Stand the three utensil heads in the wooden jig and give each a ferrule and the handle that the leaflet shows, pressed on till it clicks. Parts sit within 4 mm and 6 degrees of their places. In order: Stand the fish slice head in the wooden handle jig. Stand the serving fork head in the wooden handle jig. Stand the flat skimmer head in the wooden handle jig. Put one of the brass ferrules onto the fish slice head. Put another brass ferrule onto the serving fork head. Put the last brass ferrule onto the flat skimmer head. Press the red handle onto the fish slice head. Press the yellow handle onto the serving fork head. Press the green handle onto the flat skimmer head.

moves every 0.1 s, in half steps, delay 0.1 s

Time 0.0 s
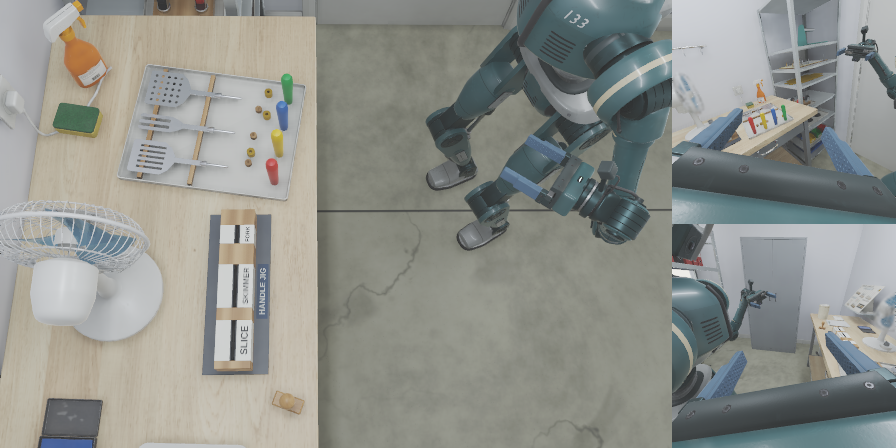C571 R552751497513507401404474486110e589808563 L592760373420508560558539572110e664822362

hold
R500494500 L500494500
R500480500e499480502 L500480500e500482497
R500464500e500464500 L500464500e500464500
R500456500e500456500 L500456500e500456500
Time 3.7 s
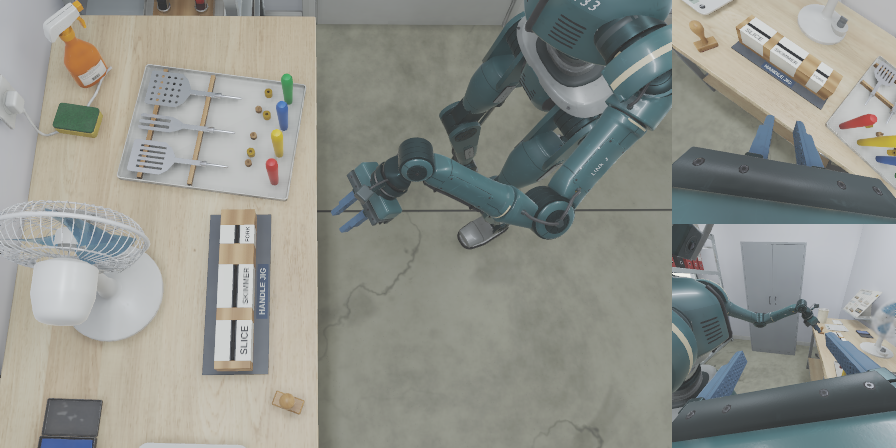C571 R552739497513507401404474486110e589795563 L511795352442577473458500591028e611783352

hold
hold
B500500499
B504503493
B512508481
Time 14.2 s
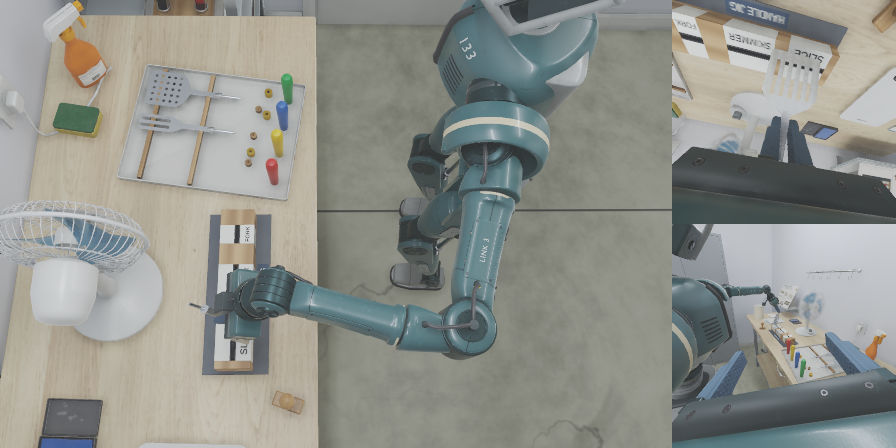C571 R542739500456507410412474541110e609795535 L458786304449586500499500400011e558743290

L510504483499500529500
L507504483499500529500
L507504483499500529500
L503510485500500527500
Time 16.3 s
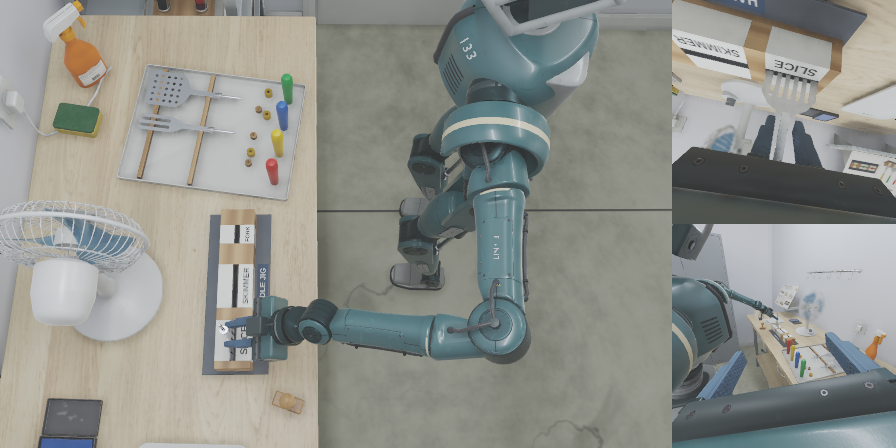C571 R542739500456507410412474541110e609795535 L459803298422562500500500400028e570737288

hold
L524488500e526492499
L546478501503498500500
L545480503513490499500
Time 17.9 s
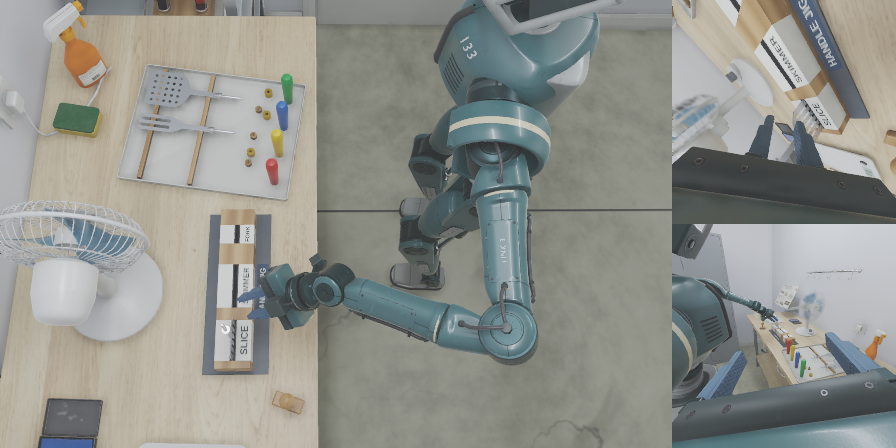C571 R543739500456507410412474541110e610795534 L467802312425566496547549426028e574741288

L482506546526476499500
L479506549528476498500
L480506552528476498500
L479506554526476499500
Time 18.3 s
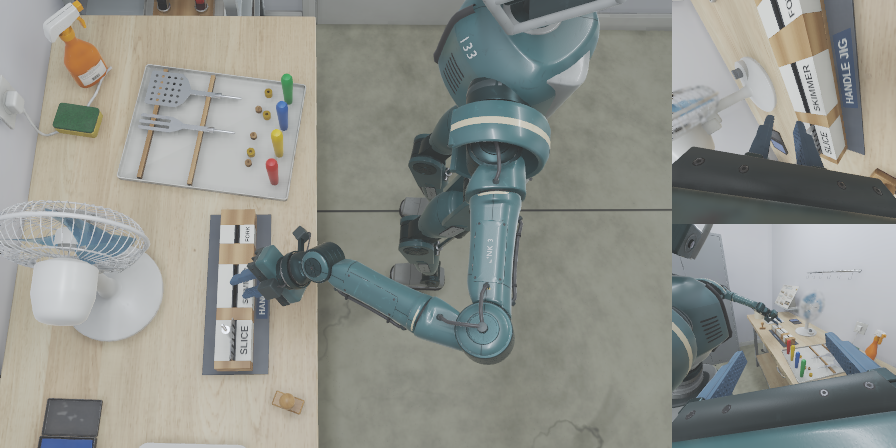C571 R542739500456507410412474541110e610795534 L463804322427568495560561448028e565743288

L476504554526478499500
L475504556526476499500
L475504558526476499500
L474504563526476499500
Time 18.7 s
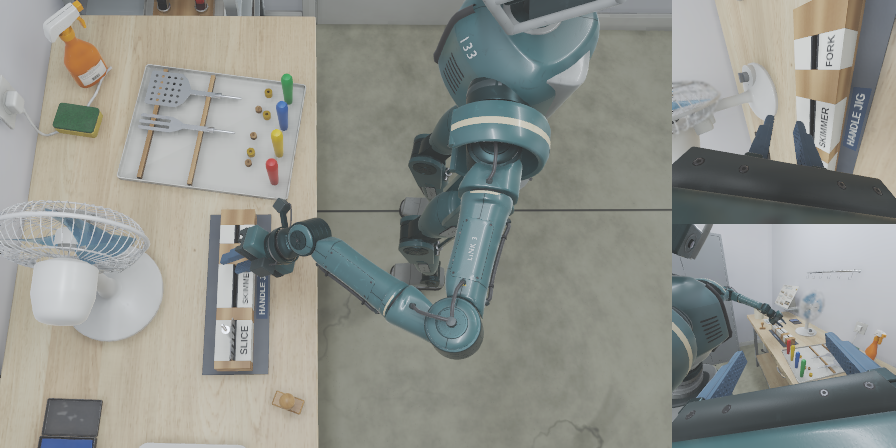C571 R542739500456507410412474541110e610795534 L458805334428570495568568473028e553746291

L474504563527476497500
L474506563527476497500
L473504565526476499500
L473504565526476499500
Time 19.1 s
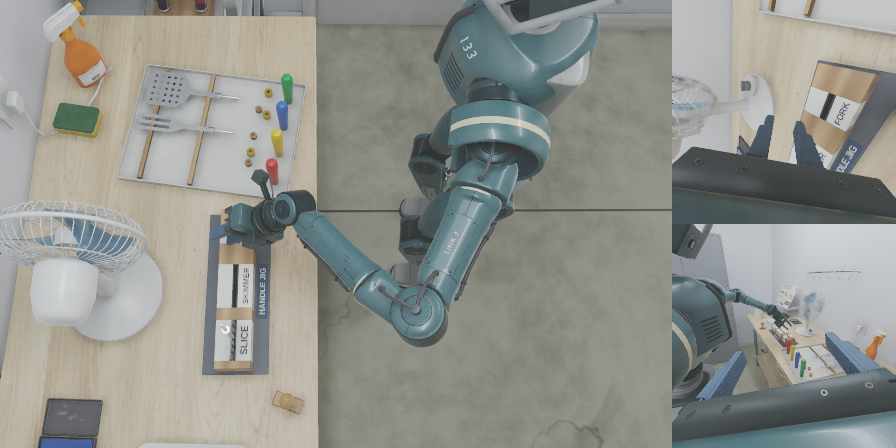C571 R542739500456507410412474541110e610795534 L452806349431572496572569500028e540749297

L472506566526476499500
L474506567526476499500e448514539
L474504567526476499500e451512541
L474504570526476499500e450512545
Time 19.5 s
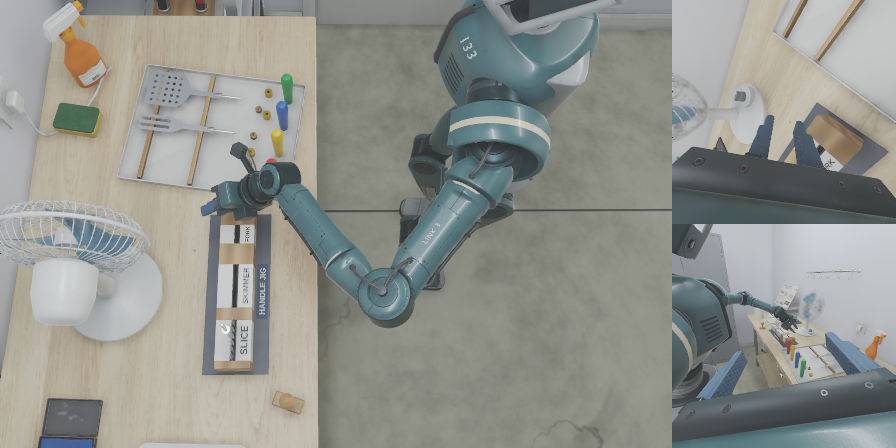C571 R542739500456507410412474541110e610795534 L447808363432573497570566527028e528753305

L475508568527476497500e453514548
L475506568527476497500e459522550
L477506570526476499500e463524552
L478510568526476499500e464520553
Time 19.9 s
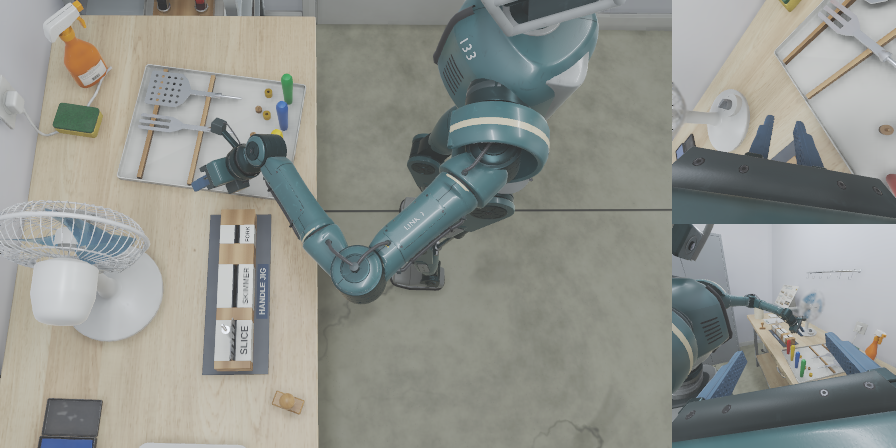C571 R542739500456507410412474541110e609795535 L441809379434575499564556552028e518757316

L478510568526476499500
L479510566526476499500
L481512568526476499500
L480512565526476499500
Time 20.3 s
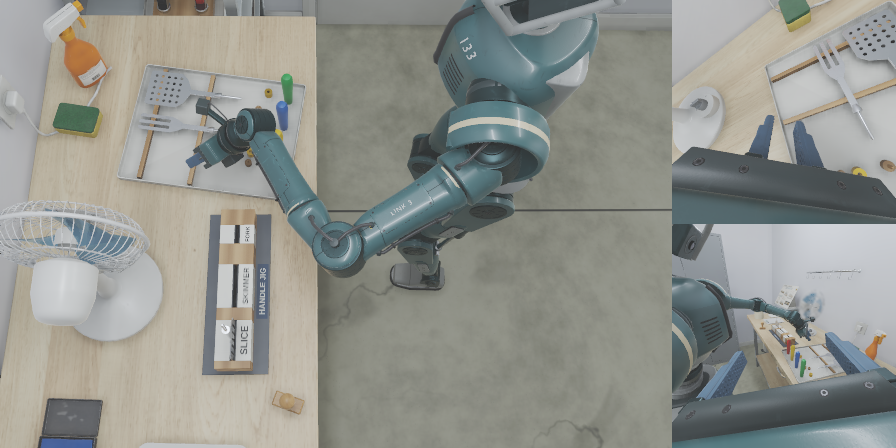C571 R542739500456507410412474541110e609795535 L436811394435576502553543573028e510761329

L484514563527476497500
L486514561527476497500
L487516559526478499500
L487516555526476499500
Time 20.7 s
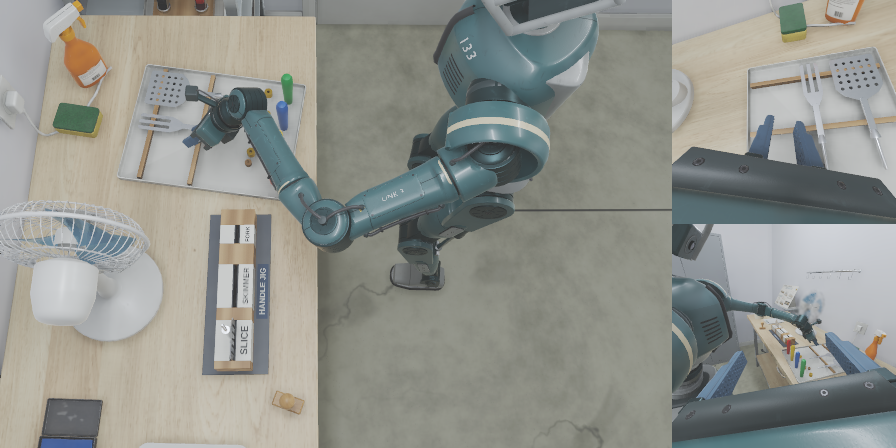C571 R542739500456507410412474541110e609795535 L433814408436577505538525589028e506767341

L491518550526476499500
L494518543526476499500
L495516531523478499500
L498510516516486499500
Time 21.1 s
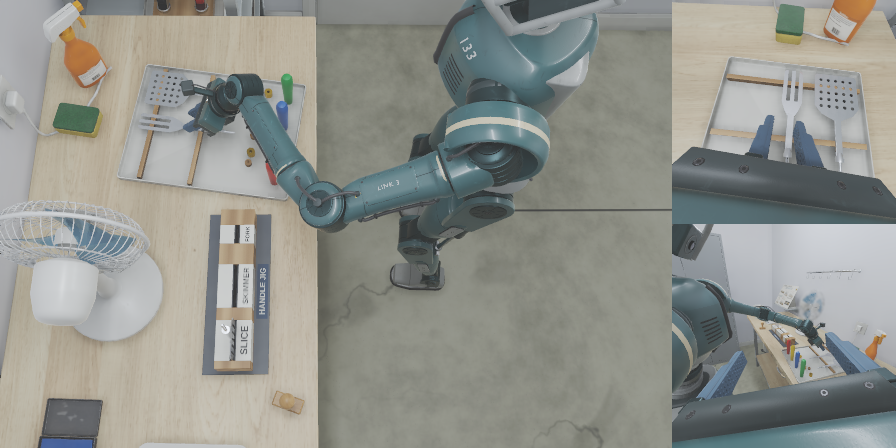C571 R542739500456507410412474541110e609795535 L431818420436577508520506598028e505772351

L499504504
hold
hold
L492532501
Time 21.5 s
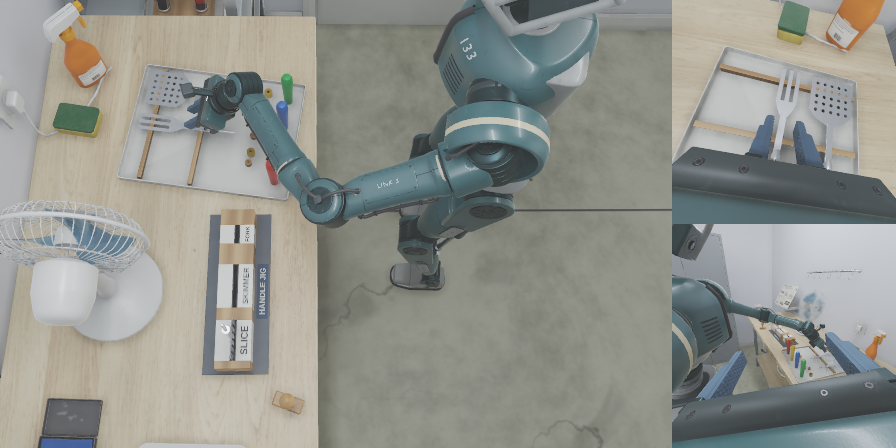C571 R542739500456507410412474541110e609795535 L430819422436576509514500599028e506773353

L483562503
L488564503
L496544502499502502500
L500522500
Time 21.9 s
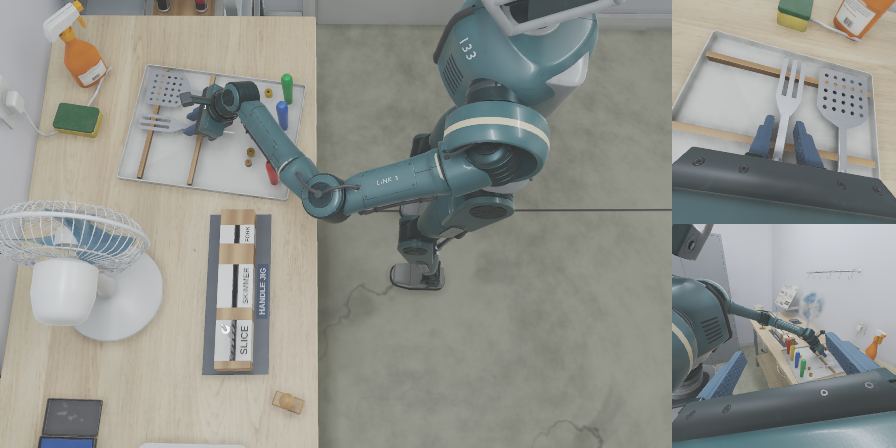C571 R542739500456507410412474541110e609795535 L428831422436577509514500599028e507777357

L498506499
hold
hold
L502500501500500500472
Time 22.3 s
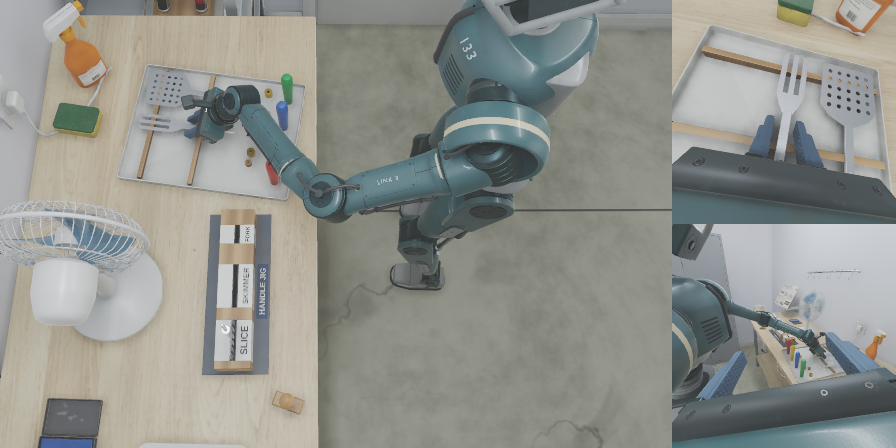C571 R542739500456507410412474541110e609795535 L428832422436576509515500599028e507778357

hold
L500500500
hold
hold
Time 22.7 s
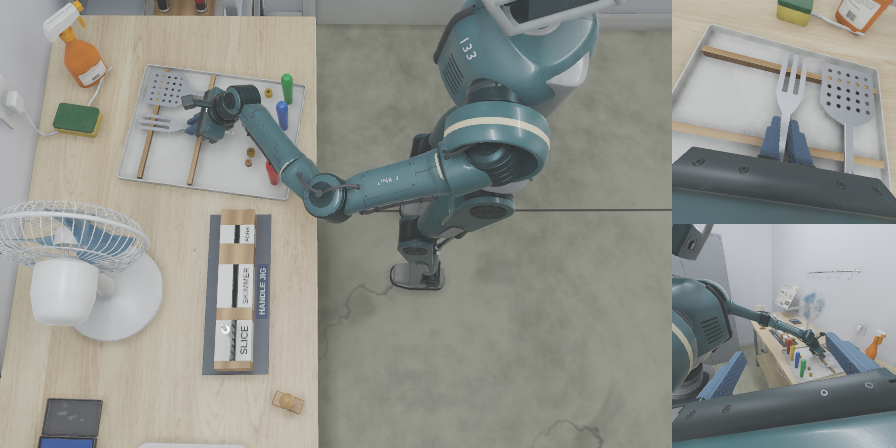C571 R542739500456507410412474541110e609795535 L428832422436576509515500599011e507778357

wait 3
L501480498497504500500
L502462497493510500500
L503460492486518502500
L507470487482526504500
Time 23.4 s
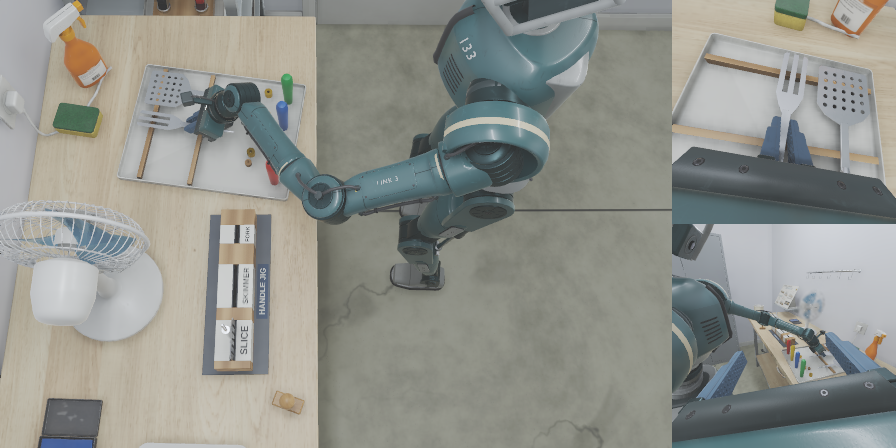C571 R542739500456507410412474541110e609795535 L428828422436576510518503598011e507776356

L509476484480528503500
L511480481480528503500
L512480479479528505500e499474464
L512480477479528505500
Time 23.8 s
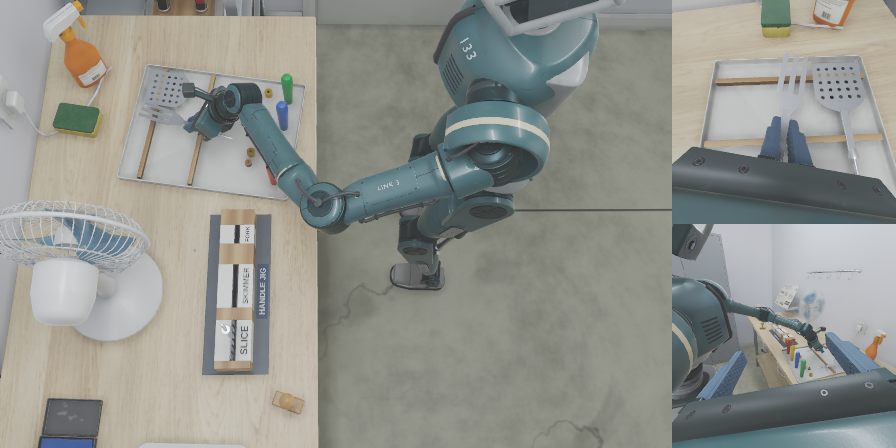C571 R542739500456507410412474541110e609795535 L430823418436576512538517591011e506772349

L513480475480528503500
L514480473480528503500
L514480473479528505500
L515480472479528505500
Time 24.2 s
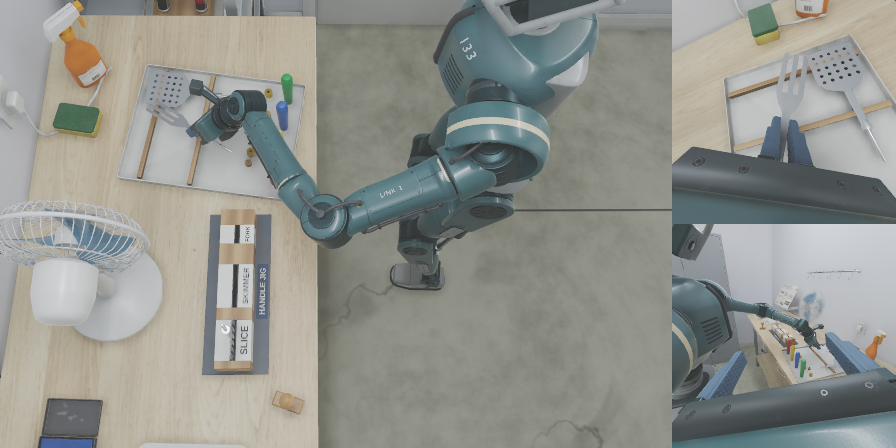C571 R542739500456507410412474541110e609795535 L433818413437576514556532577011e506766341

L515480472480528503500
L515480472480528503500
L517480470480528503500
L518478468480528503500
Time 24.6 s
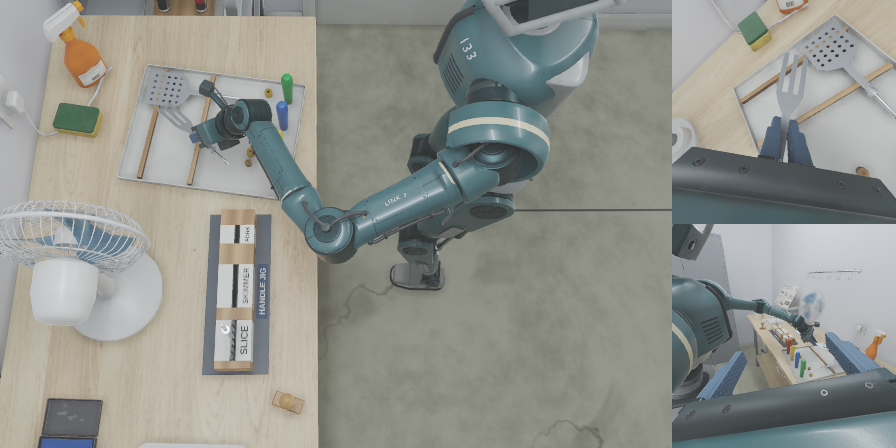C571 R542739500456507410412474541110e609795535 L436814407437576516569545557011e508762333

L518478468480528503500
L515478469480528503500
L516482467479528502500
L518480468479526502500
